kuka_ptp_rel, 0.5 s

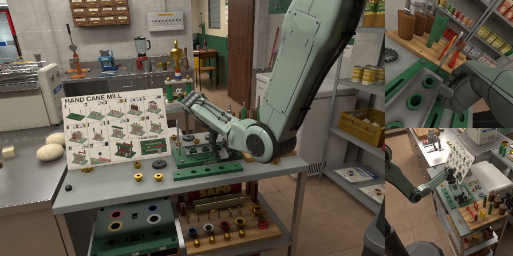R joints 8 11 88 -36 -106 104, 506 -184 16, 7 -2 -100, -48 -88 -2, 30, tips 20 32 149, 31 81 150, 8 81 150, -14 52 67. Torso joints 834. Camera -122 492 515, 71 -59 -39, -66 -75 -5

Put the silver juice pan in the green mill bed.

PTP_REL {A1 -0.03, A2 0.12, A3 -0.32, A4 -0.07, A5 0.02, A6 0.01}
GRIP(32.3)
SET_thumb({thumb_x -3.8, thumb_y -31.1, thumb_z 10.0})
SET_index({index_x 2.6, index_y 17.3, index_z 5.2})
SET_middle({middle_x 0.5, middle_y 15.1, middle_z 5.1})
